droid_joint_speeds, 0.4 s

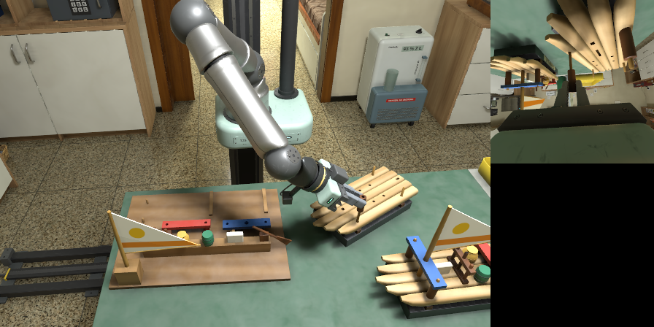R joints 32 47 49 107 36 38 66, 540 221 139, 0 82 -58, -100 0 0, 14. Torso joints 492. Camera 1148 -72 780, -77 4 -64, 7 100 -3

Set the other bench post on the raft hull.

[-0.03, 0.15, -0.04, 0.00, -0.01, -0.10, -0.11, 0.94, 0.000]
